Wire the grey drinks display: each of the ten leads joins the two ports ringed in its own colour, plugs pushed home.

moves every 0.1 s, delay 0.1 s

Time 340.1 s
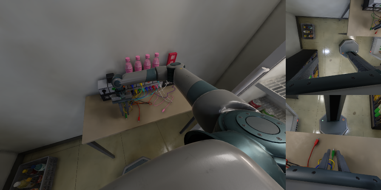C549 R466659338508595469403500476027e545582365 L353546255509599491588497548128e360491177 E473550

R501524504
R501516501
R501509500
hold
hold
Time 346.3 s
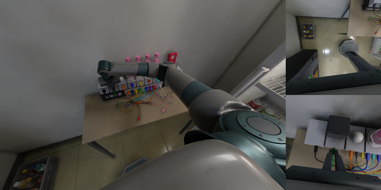C549 R440638381490595530595500532012e532580364 L353546256509599491588497548128e360491178 E473550

hold
hold
hold
R502498499500500500515
hold
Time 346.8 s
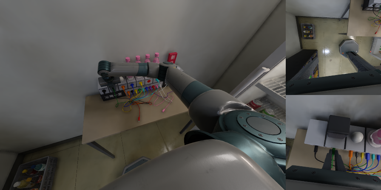C549 R440638380490595531595500532012e532581364 L354546255509599491588497548128e360491177 E473550

hold
hold
R502494496
R504484490
R511475477500495500500
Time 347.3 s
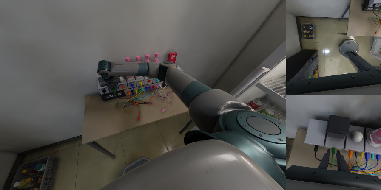C549 R440637380490595531595500532027e532580364 L354546255509599491588497548128e360491177 E473550

R521472460500485500500e522487507
R531477448500472500500
R539487442500458500500
R544498443500448500500
R545505446499443500500
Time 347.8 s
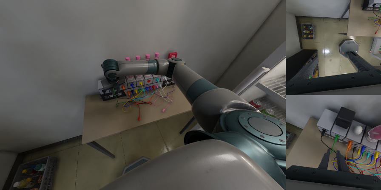C549 R450628363480594527579500561027e543576366 L354546255509599491588497548128e360491177 E473550

R544507450499441499500
R542508454499440499500
R541509458499440500500e555492493
R539510462499440500500
R537510468499440500500
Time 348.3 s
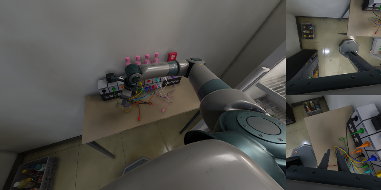C549 R466631345468595506516499599027e568576365 L353546255509599491588497548128e360491177 E473550

R535511475499440500500
R533513481499440500500
R532515487499440500500
R530519491500440500500
R530524493500440501500
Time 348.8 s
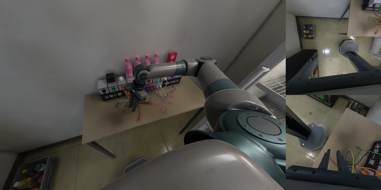C549 R481637335477595477430500572027e580573363 L353546255509599491588497548128e359491177 E473550

R526532494500446501500
R521540496500456500500e488514500
R515542498500469500500e488515499
R509536500500482500500
R505525500500491500500
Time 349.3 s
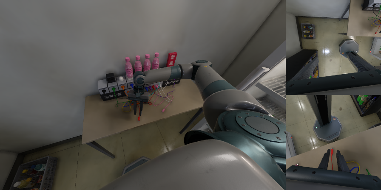C549 R490652334495594467401500515027e578578363 L353546255509599491588497548128e360491177 E473550

R503514500
hold
hold
hold
hold
R502506501500499500500
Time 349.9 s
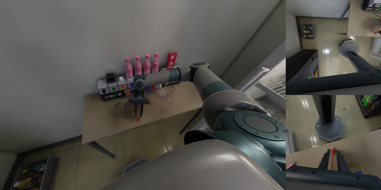C549 R490657334497594467400500510027e577581362 L353546255509599491588497548128e359491177 E473550

R503512502
R503520502
R503524502501499500500
R503523501
R502518500
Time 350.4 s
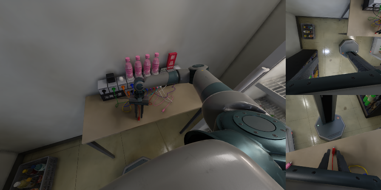C549 R491663335498595467400500508027e576583361 L353546255509599491588497548128e359491177 E473550

R501511500
R501506500
hold
hold
hold
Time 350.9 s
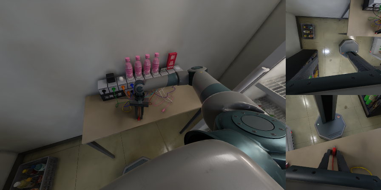C549 R491668335498595468400500508027e576586360 L353546255509599491588497548128e359491177 E473550

R501499499500500501473
hold
hold
R501500499500500500500
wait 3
R501488500500501500500
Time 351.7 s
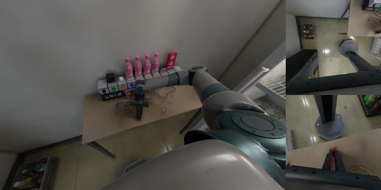C549 R491667335497595468400500508012e576586360 L353546255509599491588497548128e359491177 E473550

R503474501500504500500
R507454504500513500500
R512441507500524500500
R518440511500537500500e546466494
R523449515499547500500
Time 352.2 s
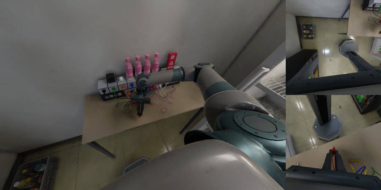C549 R494653337492595469403500525012e582580361 L353546255509599491588497548128e360491177 E473550

R526460517499554500500
R526468520499557501500
R526474522499558500500
R524477525499558500500
R523481530500558500500
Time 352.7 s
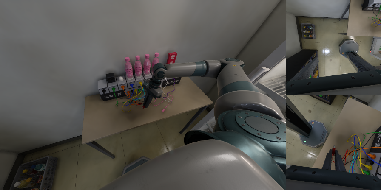C549 R502639344474595481441500581012e605569353 L353546255509599491588497548128e359491177 E473550

R521484536500558500500
R519488543500558500500e519489488
R518492549500558500500
R517496555500558500500
R515498559501558500500
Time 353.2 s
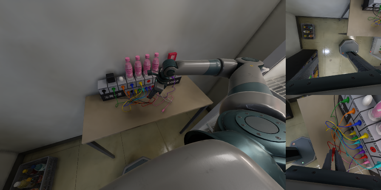C549 R511632362469595508528500596012e616565346 L353546255509599491588497548128e359491178 E473550

R514500563501558500500
R511502566501557500500
R507507565501550500500
R501511561501540500500
R496512549501526500500e471509517
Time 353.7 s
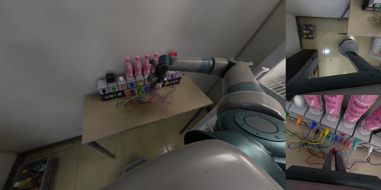C549 R515633385483595527584500554012e610567350 L353546255508599491588497548128e359491178 E473550

R495511535501515500500
R496508520501507500500
R498504511
R499501504
hold
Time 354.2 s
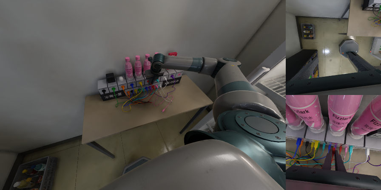C549 R514637400490595531595500532012e602570354 L353546255508599491588497548128e359491177 E473550

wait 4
R500499498
hold
hold
R500499499
hold
hold
hold
R500499501
R500499502
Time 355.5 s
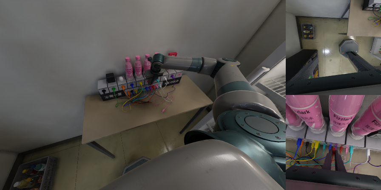C549 R513638400490595531595500532012e602570355 L353546255509599491588497548128e359491177 E473550

R499499504
R499499505
R498499507
R498499509
R497499511
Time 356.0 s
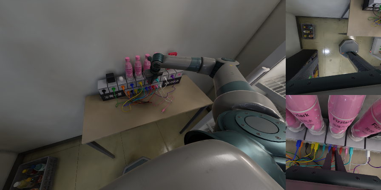C549 R513638402490595531595500532012e601570355 L353546255508599491588497548128e359491177 E473550

R496499513
R496499513
R496499513
hold
hold
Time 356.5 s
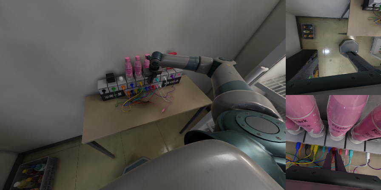C549 R511638405491595529595500532012e598571357 L353546256508599491588497548128e359491179 E473550

hold
R500499504
R501499499
R501499498
R501499498
